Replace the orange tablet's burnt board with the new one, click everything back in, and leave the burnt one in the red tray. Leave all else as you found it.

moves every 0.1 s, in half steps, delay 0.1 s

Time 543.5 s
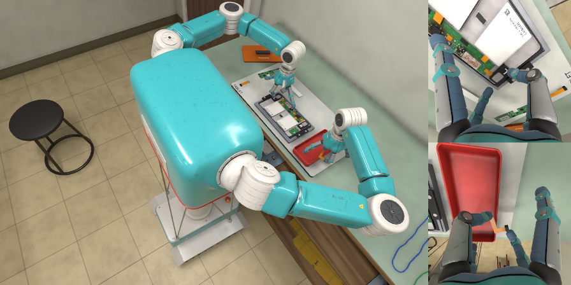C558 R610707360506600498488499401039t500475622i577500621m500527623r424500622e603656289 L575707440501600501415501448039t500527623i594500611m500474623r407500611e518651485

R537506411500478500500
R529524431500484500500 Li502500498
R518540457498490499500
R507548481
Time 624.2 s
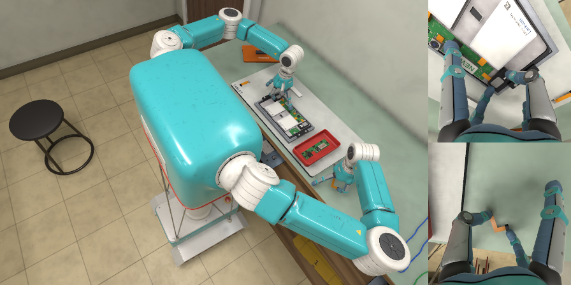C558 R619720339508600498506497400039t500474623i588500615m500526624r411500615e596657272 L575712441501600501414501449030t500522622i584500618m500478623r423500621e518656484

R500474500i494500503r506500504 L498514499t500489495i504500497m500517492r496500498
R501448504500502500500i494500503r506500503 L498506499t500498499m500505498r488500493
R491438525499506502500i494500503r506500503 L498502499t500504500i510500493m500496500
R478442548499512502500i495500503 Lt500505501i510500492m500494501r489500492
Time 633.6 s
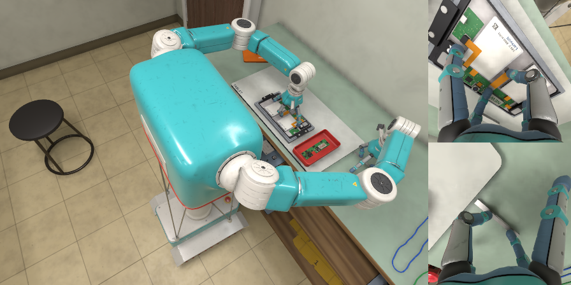C558 R654719362500600499553499415036t500476623i595500610m500525623r405500610e605659310 L581713418501600500415501447038t500524623i577500621m500473623r424500622e529657469

R500500500t500505500m500495500
R500500500t500504500
Rt500502499m500496499
Rt500508496i499500500m500488494r501500500
Rt500514493i497500503m500479490r503500503
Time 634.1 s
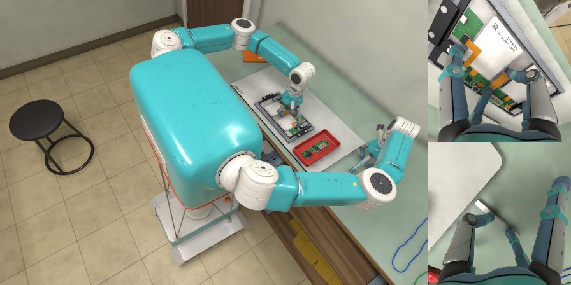C558 R654719362501600499553499415030t500479624i595500610m500523624r405500610e605659310 L581713418501600500415501447038t500524623i577500621m500473623r424500622e529657469

Rt500516492i495500504m500477488r505500504
Ri495500504r505500504
Ri495500504r505500504
Ri495500503r505500503
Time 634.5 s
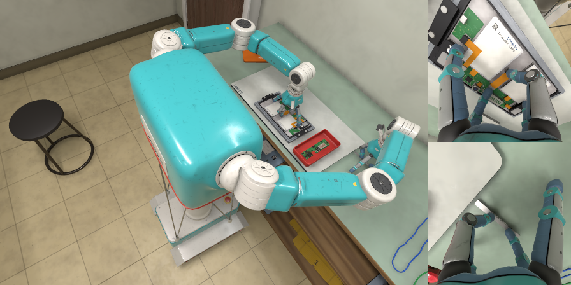C558 R654720362501600499553499415030t500480623i589500615m500523623r411500615e605659310 L581713418501600500415501447038t500524623i577500621m500473623r424500622e529657469

L498510499t500489495i503500499m500518493r497500498
L498504499t500499499i507500496m500506498r488500493
Ri495500503r505500503 L498502499t500506500i512500492m500497500
R500502500 Lt500507500i512500491m500496500r484500489
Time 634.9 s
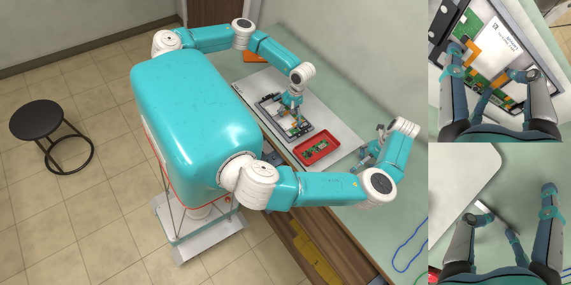C558 R654720362500600499553499415030t500480623i584500617m500523623r416500617e605659310 L581713418501600500415501447039t500525622i582500619m500473623r417500618e529657469

Ri494500503r506500503 L498500499t500508501i510500493m500495501
R500498500 L498498499t500506501i508500494m500495501r492500494
R500476500 L500494500t500501500i505500496m500495501
R498450501i497500501r503500501 L500492500t500499500m500496501
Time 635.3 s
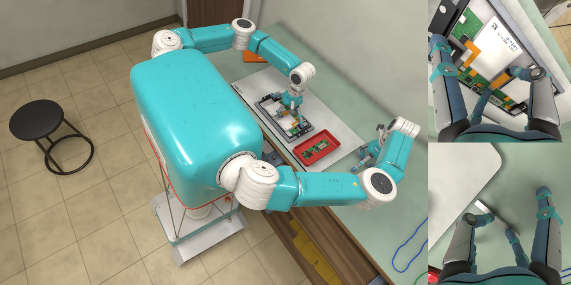C558 R654719362500600499553499415030t500479623i578500621m500523623r422500621e605659310 L581713418501600500415501447050t500533623i595500610m500469623r404500609e529657469

R480436513 L498486499m500499500
R460438530 L498482501t500497500m500504500
R441462548 L496474515500496500500t500489500m500513500
R427486561 L494468536500490500500t500497500m500503499
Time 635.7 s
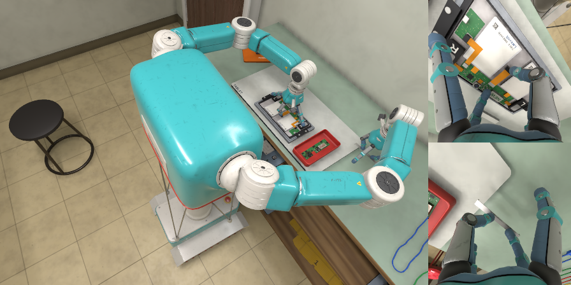C558 R649707367501600500553499415030t500479623i576500622m500523623r424500622e606653309 L581710419501600500415501447047t500530623i595500609m500469623r404500608e529656469

R422498565 L489476568500480500500t500493498i499500500m500510497r501500501
R419498567 L486490594500472500500t500495500i501500499m500505500r501500500
R420498565 L487498606500468500500t500494499i501500499m500509498
R420498565 L486498608500468500500t500500501i503500497m500500501r499500499
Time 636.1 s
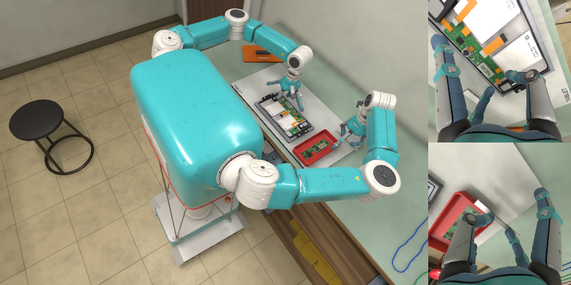C558 R632707382501600499553499415030t500479623i576500622m500523623r424500622e605654314 L579707436501600500425501433029t500521622i594500611m500478622r405500610e523653478

R422498565e492514550 L485498606500470500500t500498499i502500498m500503499r498500498
R422498565 L487498606500470500500t500492497i500500499m500511496r499500499
R422498565499500502500 L486498608499468502500t500499500i503500498m500502500r498500498
R422498565 L485498608500468500500t500495498i501500499m500508497r499500499
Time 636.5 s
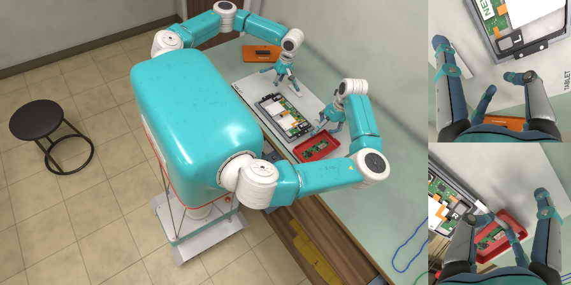C558 R615707396501600499552499415030t500479623i576500622m500523623r424500622e604656324 L577707459501600500443500418017t500516621i592500612m500486620r407500612e512652490

R420498565498500499500 L486498608500470500500t500504502i505500495m500494503r497500497
R420498565 L487498606500470500500i503500497
R422500563 L487496606502470501500i502500498
R427498561 L487496606502468501500t500502501
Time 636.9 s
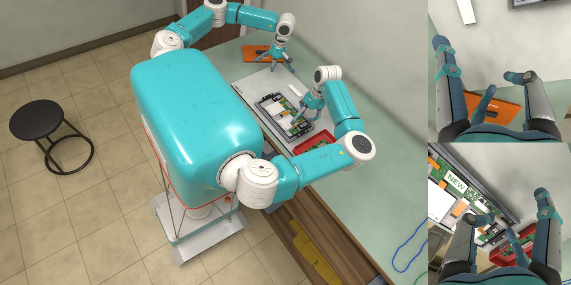C558 R598707411501600498552498415030t500479623i576500622m500523623r424500622e599656338 L574707483500600500464500407023t500519622i592500612m500482623r408500612e503652497

R441498548 L487498606500468500500i502500498
R459498534 L485498606500470500500i502500498m500499500
R479498517 L487496606502470501500
L489498601502472499500
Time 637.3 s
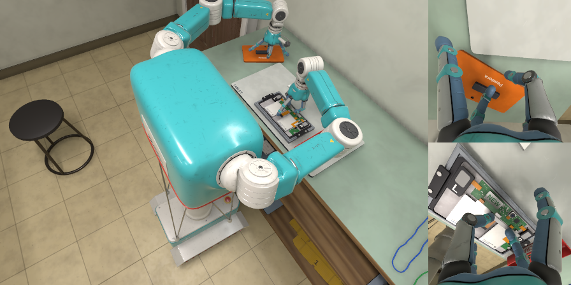C558 R587708420501600498552498415030t500479623i576500622m500523623r424500622e594656349 L571707507500600499487499401026t500520623i590500613m500480623r408500612e499651500

L489506576501478498500
L493514548500486500500
L496510522502494501500
hold
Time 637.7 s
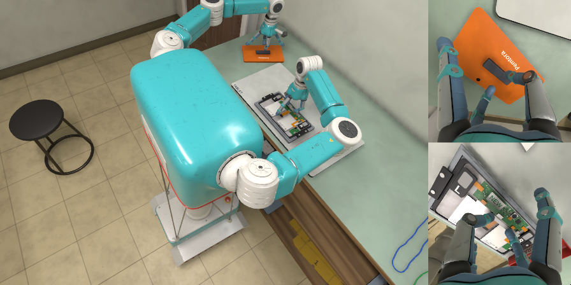C558 R586708421501600498552498415030t500479623i576500622m500523623r424500622e593656350 L569709522500600499502499400027t500520623i590500614m500480623r408500612e500651499

hold
hold
hold
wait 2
R498508499499502502500t500520488m500470482 L498512499
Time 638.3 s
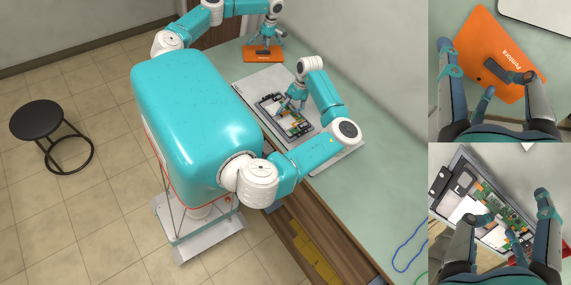C558 R587708420501600498552498415030t500479623i576500622m500523623r424500622e593656350 L569709522500600500502500400027t500520623i590500614m500480623r408500612e500652499

R500520500500504506500t500522487m500469481 L501524498
R500520500 L501528498
R500512500 L498526499
R498508499 L496520499501500498500
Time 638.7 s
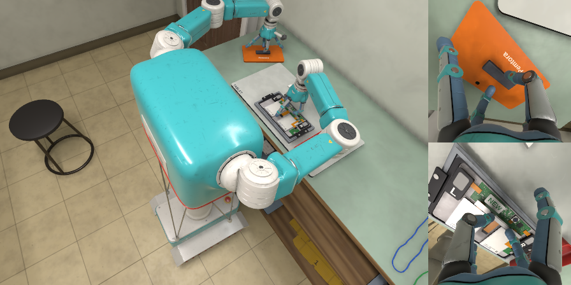C558 R587711421498600498551500414030t500480623i576500622m500523623r424500622e593659350 L569714522500600500502500400027t500520623i590500614m500480623r408500612e501654498

R498508499 L498512499t500496500i506500494m500504500r496500496
R498510499 L500506500t500495500m500505500
R498512499 L501504498t500495500m500505500
R500512500 Lt500495500m500505500
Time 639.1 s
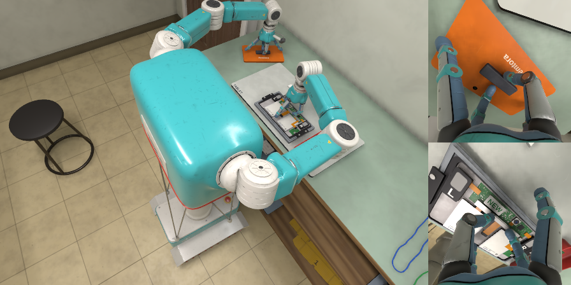C558 R587713421498600498551500414030t500480623i576500622m500523623r424500622e593659350 L569717522501600500502500400021t500517623i591500613m500482623r408500612e501656498

Lt500496498m500507497
Lt500488493i502500498m500519489r498500498
Lt500481487i499500501m500529480r501500501
Lt500479487i497500503m500530479r503500503
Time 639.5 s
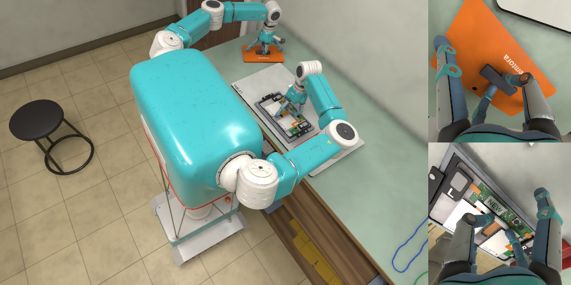C558 R587713421498600498551499414030t500480623i576500622m500523623r424500622e593659350 L569718522501600501502501400016t500515623i592500613m500485623r409500613e501656498

Li496500503r504500503
Li496500503r504500503
Li496500503r504500503
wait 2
L501498502
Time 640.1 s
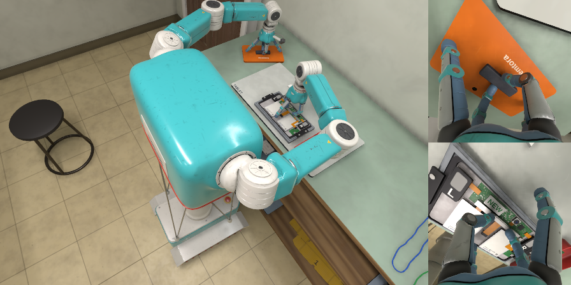C558 R587713421498600498551499414030t500480623i576500622m500523623r424500622e593659350 L569718522501600501502501400016t500514622i585500617m500485623r415500617e501656498

hold
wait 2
R501508498t500519489i502500499m500471483r498500499
R501504498t500510495i509500495m500482492r491500495
R500502500t500498499i515500491m500498498r487500493
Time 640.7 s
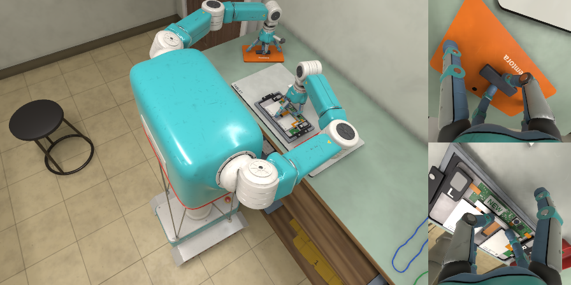C558 R587713421498600498551499414030t500479623i576500621m500523623r424500621e593659350 L569718522501600500502500400016t500514622i585500618m500485623r415500618e501656498

R498500499t500494500i513500492m500504500r484500490 L500494500
Rt500494501i510500493r487500491 L500470500
R498496499t500494501i506500495m500505501 L499444496
R499494498t500498501i505500497 L502438469500508500500
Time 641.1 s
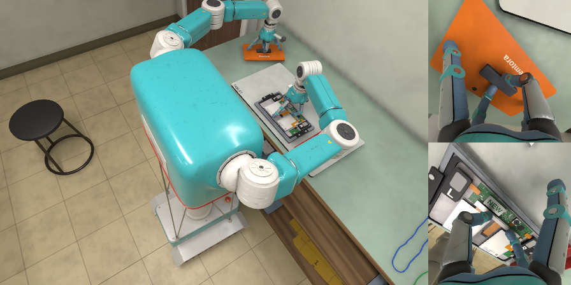C558 R587713421498600498551500414037t500474623i591500612m500524622r406500611e593659350 L569714522501600500502500400016t500514622i585500618m500485623r415500618e501655498

R499492498r498500498 L506448441500518500500
R500488500t500501500i502500498m500500501 L509468415500526500500
R501482498t500496500i501500499m500504500 L511488399500532500500
R506470485t500488500m500511500 L513498394499534502500
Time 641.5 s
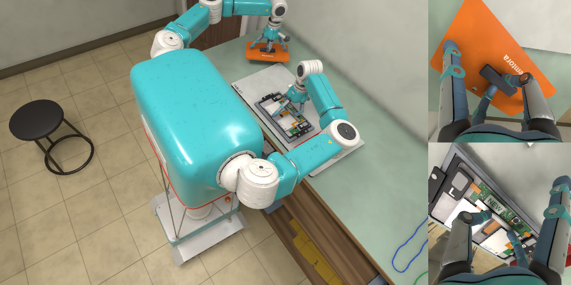C558 R587711421498600498551500414041t500473623i595500609m500528623r404500609e593659349 L571705508501600501487501401016t500514622i585500618m500485623r415500618e499650500

R514460466 L514500392498534501500
R526466437e531496440 L514500390498534499500
R539478411 L512498391500534500500
R546486401 L514498392500534500500
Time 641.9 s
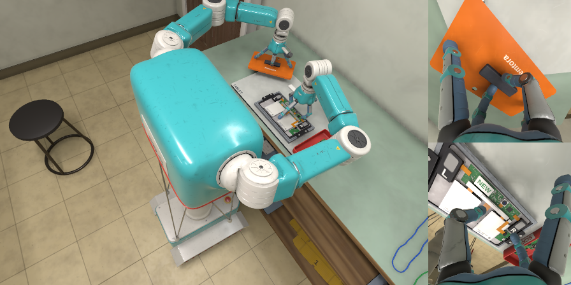C558 R591705411498600499551500414063t500461623i596500608m500538623r404500608e597657342 L574706485501600500462500408016t500514622i585500618m500485623r415500618e502651498

R546486401 L514498392498534499500
R544486402 L513498394498534499500
R544486402 L513498394500532500500
R544486400 L514500392500532500500
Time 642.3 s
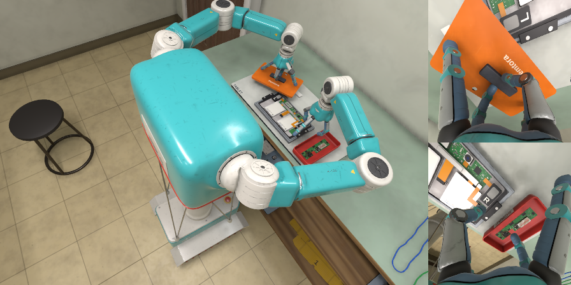C558 R602702389498600499551500414064t500461623i596500608m500538623r404500608e604656321 L578706461500600500439500421016t500514622i585500618m500485623r415500618e510652492

R544488400 L514500392500534500500
R546486403 L511498393499534498500
R543486406 L512498397499532498500
R534488424 L509498417500526500500
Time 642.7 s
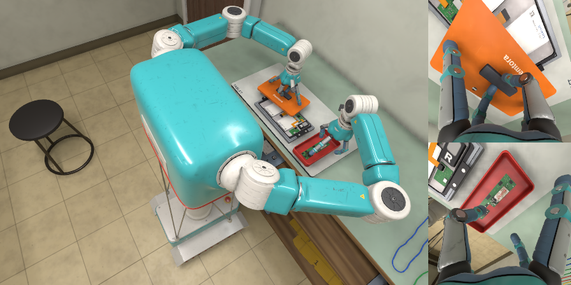C558 R612700367498600499551500414064t500461623i596500608m500538623r404500608e605653299 L581706437501600499421500438016t500514622i585500618m500485623r415500618e521652482

R523492446 L506498441500518500500
R511494474 L502498471
L500498492500504500500
hold
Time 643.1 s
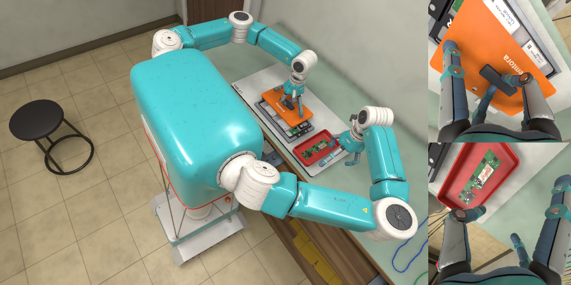C558 R616699358498600498551500414064t500461623i596500608m500538623r404500608e603651288 L583707427501600500415500448016t500514622i585500618m500485623r415500618e527653474

L498496499
hold
hold
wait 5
L493498481
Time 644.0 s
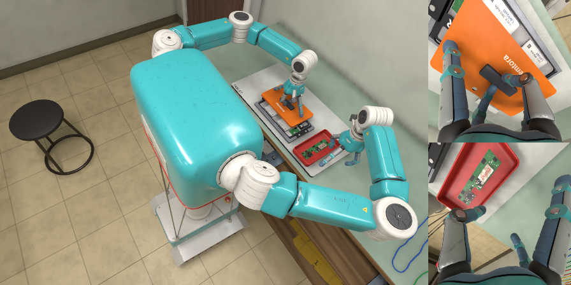C558 R616699358498600498551500414064t500461623i596500608m500538623r404500608e603651288 L583707427501600500414500448016t500514622i585500618m500485623r415500618e527653473

L488502461501500498500
L486504454
L487504463
L493506479
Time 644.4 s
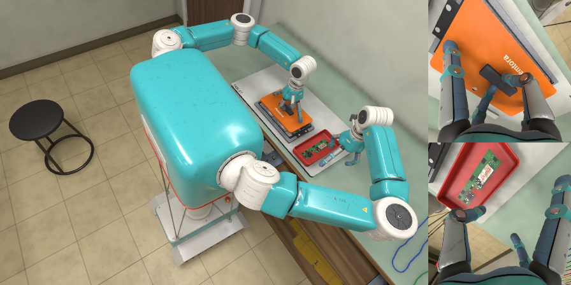C558 R616699358498600498551500414064t500461623i596500608m500538623r404500608e603651288 L581708420501600500414501448016t500514622i585500618m500485623r415500618e528653471

L498510491
L499514498
L498514499
L498514499
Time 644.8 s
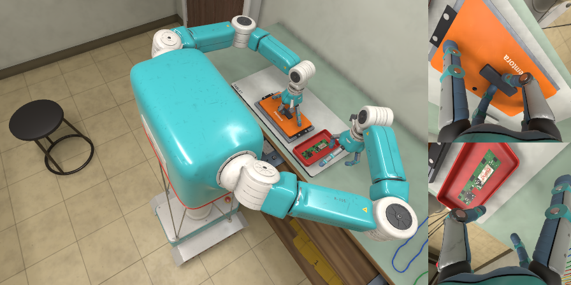C558 R616699358498600498551500414064t500461623i596500608m500538623r404500608e603651288 L580711418501600500414501448016t500514622i585500618m500485623r415500618e529655469

L498518499
L498524499
L498528501
L498528501
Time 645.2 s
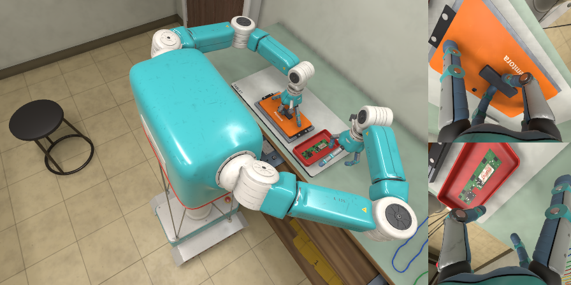C558 R616698358498600498551500414064t500461623i596500608m500538623r404500608e603651288 L580711418502600500414502448015t500513622i585500618m500485622r415500618e529655469

hold
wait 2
L500526500502498501500
hold
hold
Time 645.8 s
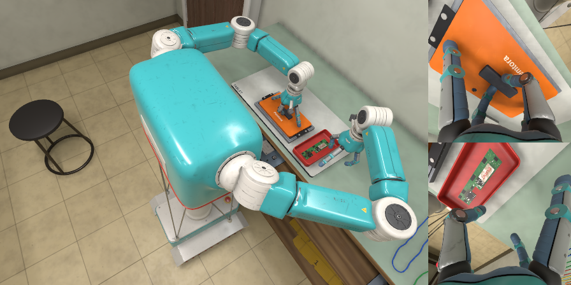C558 R616698358498600498551500414064t500461623i596500608m500538623r404500608e603651288 L580712418502600500415502448015t500513621i585500618m500485622r415500618e529655469

L499516502t500485492m500523487
L498506501t500495498m500509497
L498504501t500501500m500499500
L498504501t500502500m500498500
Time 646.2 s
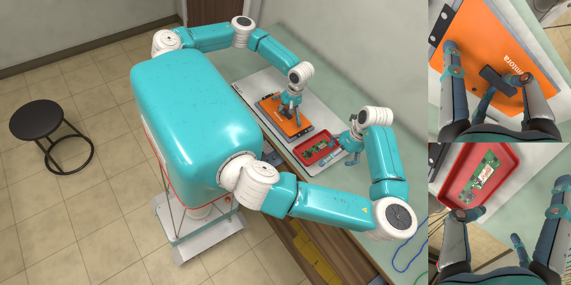C558 R616699358498600498551500414064t500461623i596500608m500538623r404500608e603651288 L580711418502600500415502448017t500514622i585500618m500484622r415500618e529655470

L498502501
L498500501
L498498501t500501500
L498494501
L498490501
L498482501t500504500i501500500m500496500r499500500
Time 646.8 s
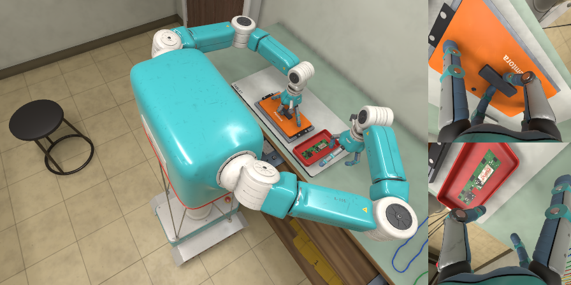C558 R616699358498600498551500414064t500461623i596500608m500538623r404500608e603651288 L580711418502600500415502448021t500517622i585500618m500482622r415500618e529655470

L495464505t500514501i506500496m500486500r494500496
L486446513t500520501i505500497m500480500r495500497
L469434531t500516501i509500493m500484501r491500493
L454428547t500509500
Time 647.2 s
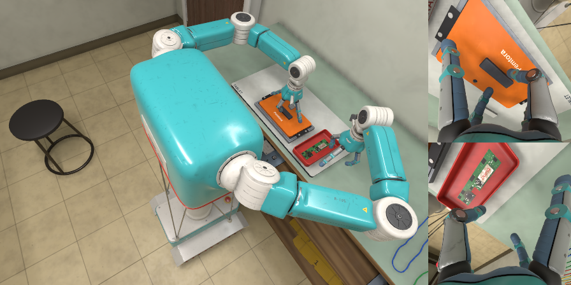C558 R616699358498600498551500414064t500461623i596500608m500538623r404500608e603651288 L579704419502600500415502448045t500529623i588500616m500471623r412500616e528651472

L446426553
L449428550i504500497m500498500r496500496
L458442540
L469460529
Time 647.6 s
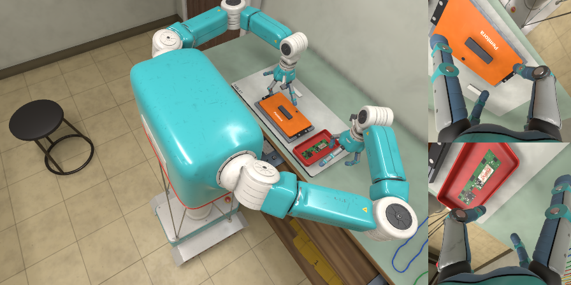C558 R616699358498600498551500414064t500461623i596500608m500538623r404500608e603651288 L568689430502600500415502448062t500538623i594500610m500462623r406500611e519643484

L484478514i502500498
hold
hold
hold
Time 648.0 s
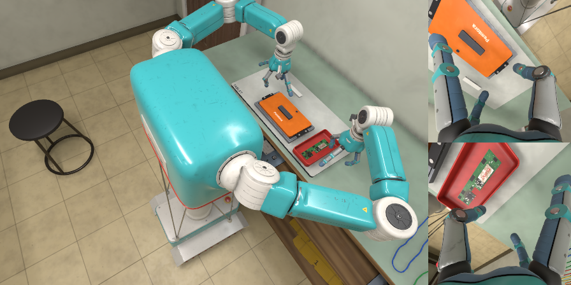C558 R616699358498600498551500414064t500461623i596500608m500538623r404500608e603651288 L564684434502600500415502448063t500538623i595500610m500461623r404500608e515640487

hold
hold
hold
hold
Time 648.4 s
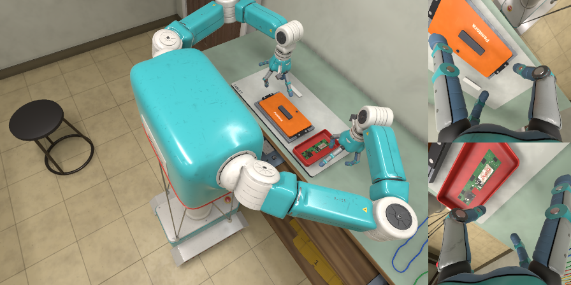C558 R616699358498600498551500414064t500461623i596500608m500538623r404500608e603651288 L564684434502600500415502448063t500538623i595500610m500461623r404500608e516640487

hold
hold
